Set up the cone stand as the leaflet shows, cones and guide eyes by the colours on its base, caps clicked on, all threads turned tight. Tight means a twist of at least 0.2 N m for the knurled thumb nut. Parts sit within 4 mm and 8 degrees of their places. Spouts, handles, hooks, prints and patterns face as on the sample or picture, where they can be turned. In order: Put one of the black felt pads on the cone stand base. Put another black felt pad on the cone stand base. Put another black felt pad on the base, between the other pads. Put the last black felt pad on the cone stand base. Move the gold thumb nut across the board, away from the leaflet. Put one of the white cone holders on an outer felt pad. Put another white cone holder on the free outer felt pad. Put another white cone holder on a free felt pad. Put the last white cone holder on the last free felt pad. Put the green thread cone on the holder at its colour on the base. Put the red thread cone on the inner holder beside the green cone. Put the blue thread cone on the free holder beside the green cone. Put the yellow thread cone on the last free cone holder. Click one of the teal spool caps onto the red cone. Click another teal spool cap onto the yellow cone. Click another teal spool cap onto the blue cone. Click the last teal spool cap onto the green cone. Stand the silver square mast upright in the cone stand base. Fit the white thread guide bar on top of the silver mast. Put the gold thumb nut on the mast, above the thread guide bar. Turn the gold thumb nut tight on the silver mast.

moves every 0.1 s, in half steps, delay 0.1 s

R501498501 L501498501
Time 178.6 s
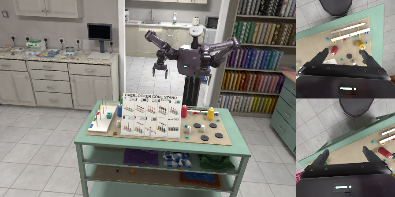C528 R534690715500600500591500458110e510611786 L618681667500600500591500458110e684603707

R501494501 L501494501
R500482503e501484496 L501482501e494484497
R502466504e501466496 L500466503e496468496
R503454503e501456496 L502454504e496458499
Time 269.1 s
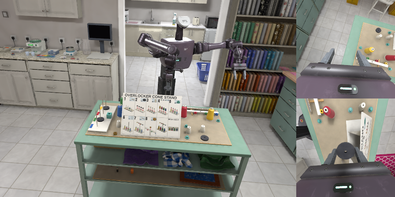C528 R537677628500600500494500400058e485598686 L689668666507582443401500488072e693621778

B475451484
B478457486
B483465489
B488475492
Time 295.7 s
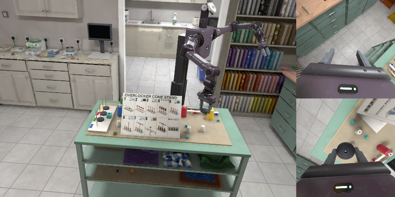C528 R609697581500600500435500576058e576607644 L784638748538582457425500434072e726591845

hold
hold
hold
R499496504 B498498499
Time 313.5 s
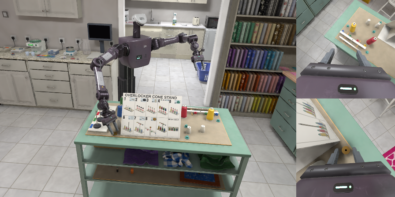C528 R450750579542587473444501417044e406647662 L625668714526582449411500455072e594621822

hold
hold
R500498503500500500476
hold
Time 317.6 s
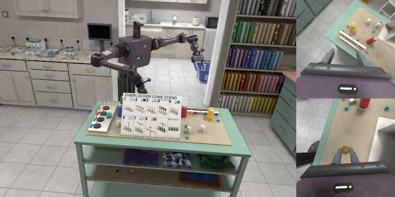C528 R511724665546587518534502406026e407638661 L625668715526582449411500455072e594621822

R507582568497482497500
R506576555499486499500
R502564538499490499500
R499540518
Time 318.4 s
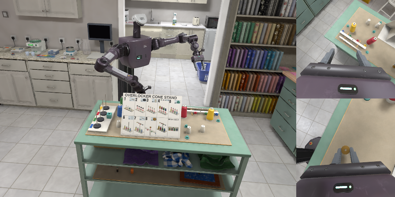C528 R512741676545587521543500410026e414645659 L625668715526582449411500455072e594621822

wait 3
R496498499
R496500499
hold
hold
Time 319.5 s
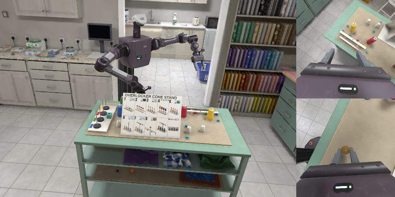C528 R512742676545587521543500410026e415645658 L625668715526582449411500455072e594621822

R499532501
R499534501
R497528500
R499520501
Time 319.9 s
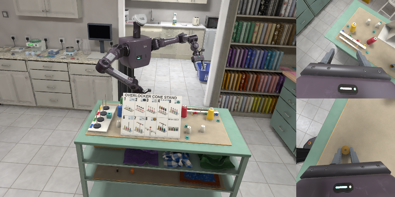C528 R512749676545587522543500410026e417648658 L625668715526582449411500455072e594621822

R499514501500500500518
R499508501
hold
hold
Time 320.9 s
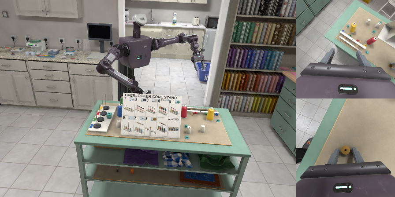C528 R512752676545587522543500410044e418649658 L625668715526582449411500455072e594621822

R497490500
R499480501
R499466501
R499456501
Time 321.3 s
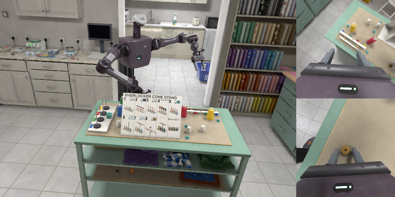C528 R512747676545587521543500410044e416647658 L625668715526582449411500455072e594621822

R499464501
R499474501
R499486501
hold
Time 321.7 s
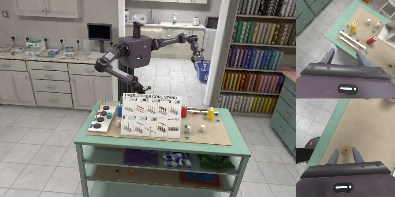C528 R512741676545587522543500410044e414645658 L625668715526582449411500455072e594621822

hold
R498486493500500500507
R500470483500502500500
R501446467500504500500
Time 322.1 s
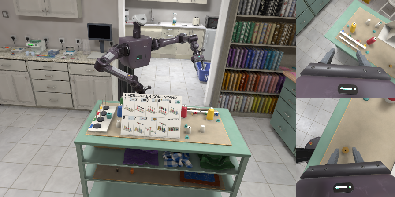C528 R512738674545587521542500409048e413644659 L625668715526582449411500455072e594621822

R500426453500504500500
R501414446499506499500
R501412446500506500500
R503412445501506499500e496468499
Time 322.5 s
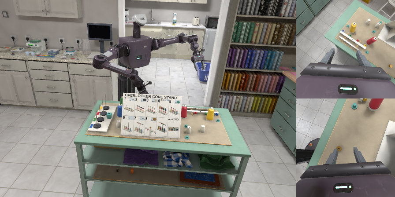C528 R513721663546586519538500408051e409638660 L625668715526582449411500455072e594621822

R503412445501506499500
R503412445500506500500
R500412445500506500500
R501412446500506500500
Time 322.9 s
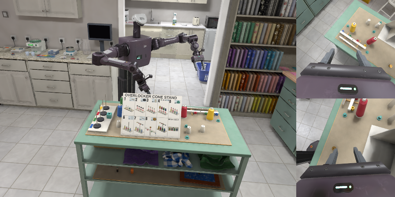C528 R513701650548586517534500406051e408632660 L625668715526582449411500455072e594621822

R503412445499506499500
R503416442499506499500
R503422433500506500500
R504440421501508499500
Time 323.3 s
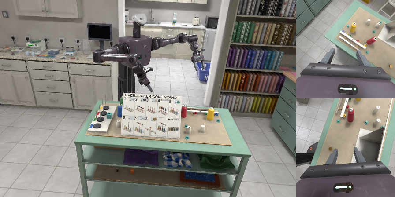C528 R514683636549586515529500404051e412627659 L625668715526582449411500455072e594621822

R503460409501510499500
R503476404500510500500e552474489
R503484409499510499500
R502488431499508499500
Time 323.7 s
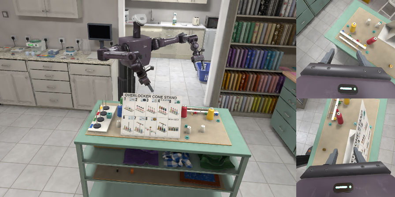C528 R516676615551585512522501403051e423622657 L625668714526582449411500455072e594621822

R500492459499506499500
R498494482
hold
R499500501
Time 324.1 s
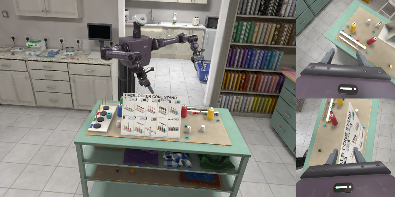C528 R516675609552585511520500402051e427621656 L625668715526582449411500455072e594621823

hold
B500500499
B497497490
B492492473
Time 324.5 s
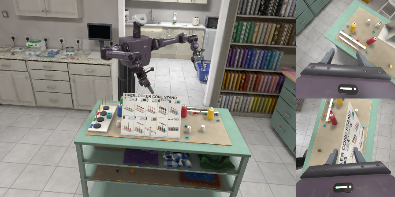C528 R512676609552585509518500402051e425621657 L624668712525582448410500457072e593621821

B487488456
B483485445
B482483441
R496498504500500500500 B483484444
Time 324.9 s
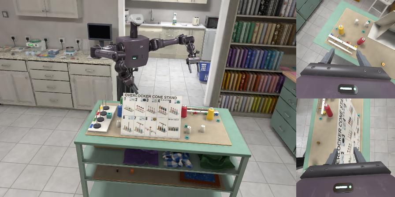C528 R471676605553585500501500400051e396621666 L598667688516582445404500473072e589621803

R504498504 B486487454
B491492470
B496497487
hold
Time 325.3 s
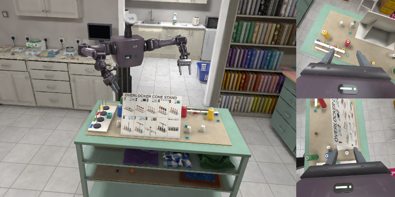C528 R453676606553585496493500400051e380621674 L586667678512582444402501480072e585621791

hold
hold
hold
hold
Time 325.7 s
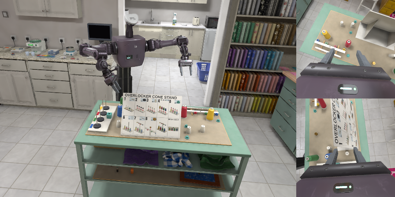C528 R455676606552585496493500400051e381621674 L588668679512582444402500480072e585621791

hold
hold
hold
R500516503
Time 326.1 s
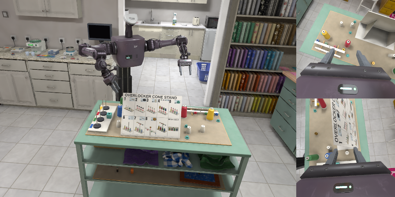C528 R454676606553585496493500400051e380621674 L587668678512582444402500480072e585621791

R499528504
R500518503
R501506501
R504540501
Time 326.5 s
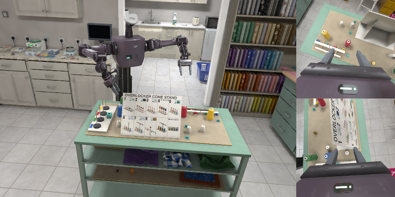C528 R454680606553585496493500400051e380623674 L587668678512582444402500480072e585621791

R504584501
R501606501
R499606501
R497604503
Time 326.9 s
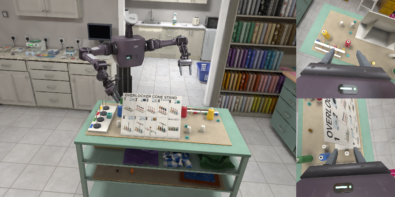C528 R455701605553585497493500400051e380631673 L587668678512582444402500480072e585621791

R497604503
R499604504
R500602503
R499588501
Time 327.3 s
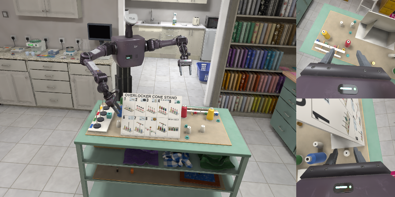C528 R455725605553585497493500400051e383641672 L587668679512582444402500480072e585621791

R499570501
R497544503
R499520504
hold
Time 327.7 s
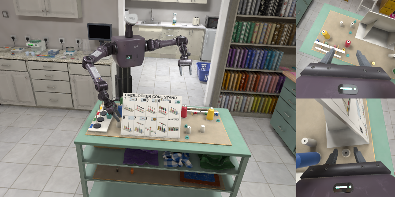C528 R455736605553585496493500400051e386646672 L587668678512582444402500480072e585621791

hold
hold
hold
R497506503
R496514504
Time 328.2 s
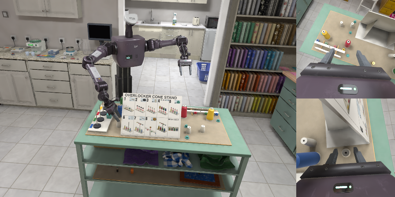C528 R455736605553585496493500400051e386646672 L587668679512582444402500480072e585621791

R497530506
R499540504
R500536503
R499524501
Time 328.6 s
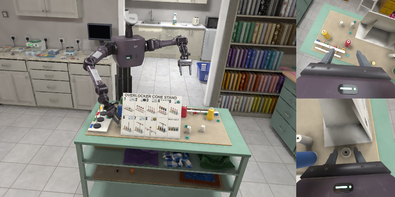C528 R455745606553585496493500400051e388650671 L587668678512582444402500480072e585621791

hold
hold
R500498503500500500476
hold
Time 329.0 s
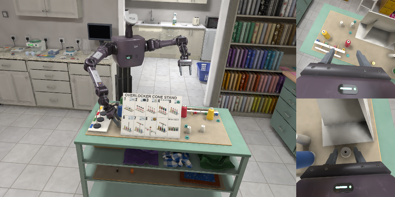C528 R455745606553585496493500400051e389650671 L587668679512582444402500480072e585621791

hold
hold
hold
hold
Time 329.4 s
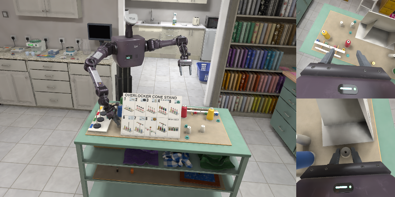C528 R455746606553585497493500400033e389651671 L587668679512582444402500480072e585621791

hold
hold
R497482503499500499493
R497464503500500500504
R500436503
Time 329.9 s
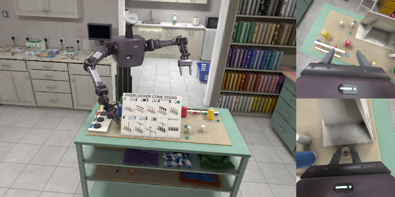C528 R454742606553585496493500400033e387649672 L587668678512582444402500480072e585621791

R500414503
R500400503
R499398504
R499396504
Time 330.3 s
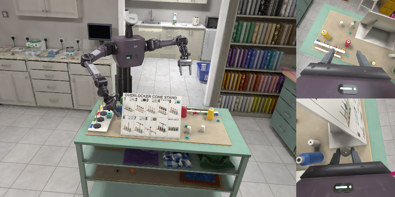C528 R454722606553585496493500400033e381639673 L587668679512582444402500480072e585621791

R500396503
R500398503
R499398501
R500398503
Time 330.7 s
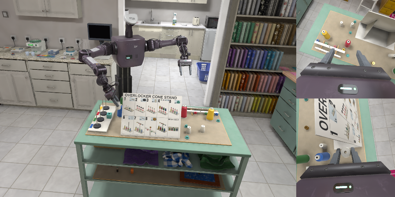C528 R454696606553585496493500400033e379631674 L587668679512582444402500480072e585621791

R499396501
R489400500500502500500
R474408498500506500500e503460506
R445436492500514500500e485472513
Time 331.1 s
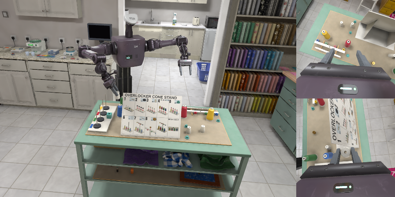C528 R452677605553585495491500400033e379622675 L587668679512582444402500480072e585621791

R418472485500520500500
R410516484500520500500
R416550484500520500500
R423566485500518500500
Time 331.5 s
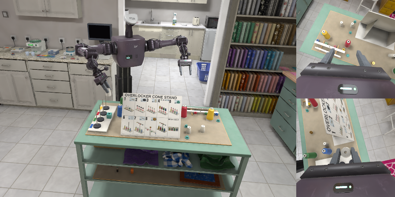C528 R434679601551585487476500403033e370624680 L587667679512582444402500480072e585621791

R425568486499518499500
R426566488499518499500
R430564489499518501500
R449560493499514501500
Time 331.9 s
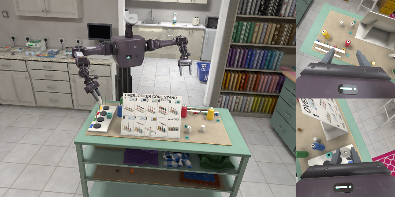C528 R417694598549585480463500407033e363630684 L587668678512582444402500480072e585621791

R472554498500508500500
R490536499
R499518501
hold
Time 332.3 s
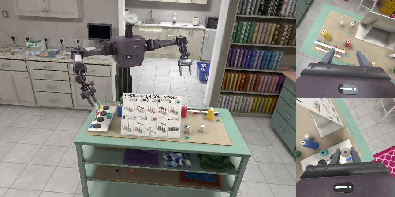C528 R414703597549585479460500408033e362633685 L587668678512582444402500480072e585621791

hold
R500496503
hold
L500498503
hold
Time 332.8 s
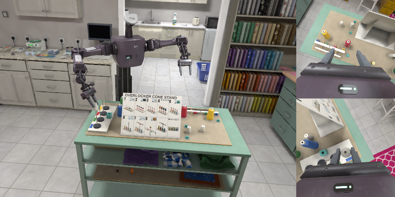C528 R414703597549585479460500408033e362633685 L587667678512582444402500480072e585621791

R502498504
hold
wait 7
R504504504
R507510504
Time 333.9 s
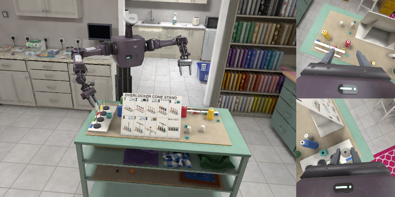C528 R414704597549585479460500408033e362633685 L587667679512582444402500480072e585621791

R506516503
R500520503
R500534503
R500550503
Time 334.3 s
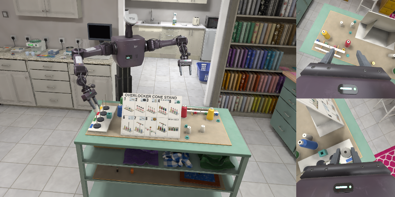C528 R415709597548585479460500408033e362635684 L587667679512582444402500480072e585621791

R500564503
R501570501
R503574503
R502574504
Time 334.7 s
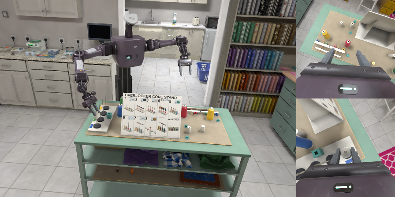C528 R414725597549585479460500408033e365640682 L587667678512582444402500480072e585621791

R502566504
R501554501
R501536501
R502520504499500501513
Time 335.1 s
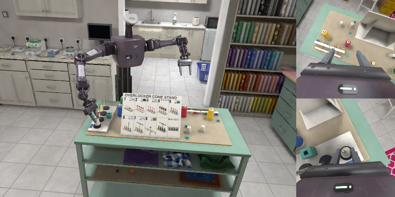C528 R414738597549585479460500408033e368645681 L587667678512582444402500480072e585621791

R502508504
R501500501
hold
hold
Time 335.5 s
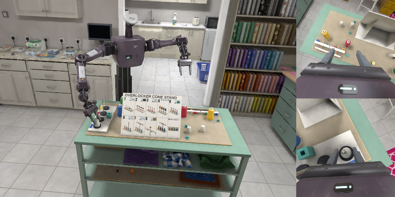C528 R415739597548585479460500408046e368645680 L587667679512582444402500480072e585621791

hold
hold
hold
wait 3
R500480503 L492510503500502500479
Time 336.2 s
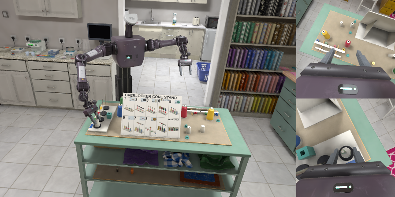C528 R415739597548585479460500408046e368645680 L587668678512582444402500480072e585621791

R500460503e496480499 L479524502500504500500
R502430504e489466506 L460546504500508500500
R500406506 L446562504503512500500
R499392504 L439572503503514500500
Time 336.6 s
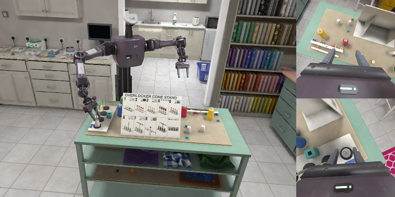C528 R415725597548585478460499408046e364639683 L579677678509583444401501486051e586623791

R504392504 L436576500501514501500
R523398511500506500500 L435578502501514501500
R543406519500512497500 L435576502500514500500
R561416525500518497500 L436576503500514500500
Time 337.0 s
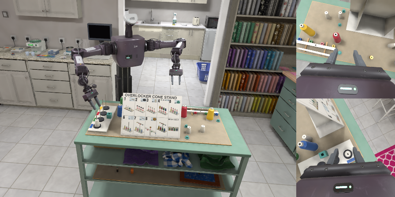C528 R421700599548584475454500411046e360633686 L563697678502583445400501498051e586628787

R574424529499520499500 L436576503501514501500e498516468
R579430531499522499500 L436576503503514500500
R577430532499522499500 L438576502503514500500
R577430532497522497500 L438574502501514501500
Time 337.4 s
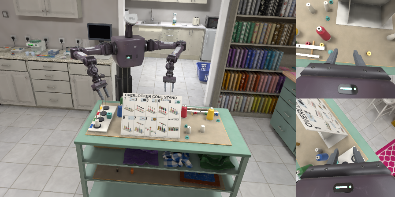C528 R436687605544584467441499419046e359631687 L550712678497584447400500507051e586632780

R579430531498522496500e525478480 L442568503501514501500
R576430531500522497500e532470475 L458548504500510500500
R572434532499520499500 L475528503500506500500
R556450525499516499500 L489514503
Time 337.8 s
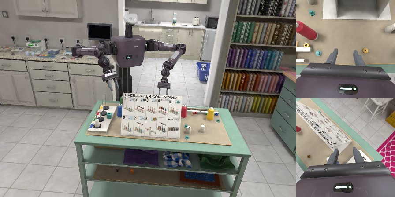C528 R452672611539582459429499430046e365625683 L541723677492585448401500515051e584637774

R534468516499510499500
R514484508 L499498501
R503496503501502499500
R499498501
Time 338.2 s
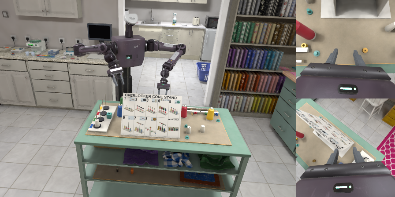C528 R457668613538582457425500434046e368624681 L540724678492585448401500515051e584637773

hold
hold
hold
L503498503
hold
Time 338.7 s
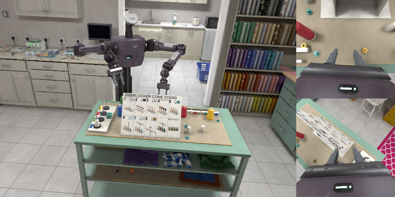C528 R457668613538582457425500434046e368624681 L540724678492585448401500515051e584637773

hold
hold
B500501497
B501503490
B501506478
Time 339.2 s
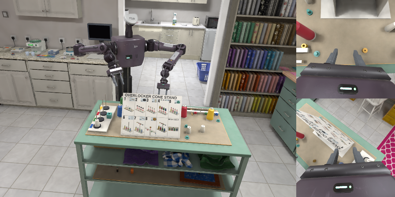C528 R455668613538582456424500435046e367624682 L540724677491585448401500516051e585637772

B502508467
B502511457
B503514448
B503516440
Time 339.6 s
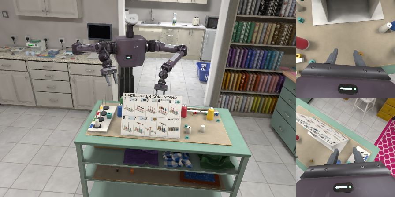C528 R438668615532582452417500445046e360624695 L530724668485585449404500529051e587637756

R502498504 B504517433
B505518428
B505520425
B505520424
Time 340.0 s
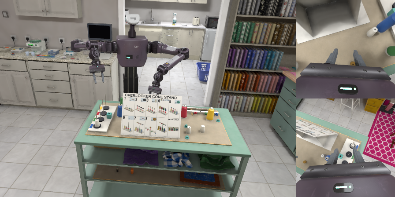C528 R410668624521582446407500465046e351624719 L512724655474585454413500549051e586637729

B505520424
B504519425
B504518428
B504517434
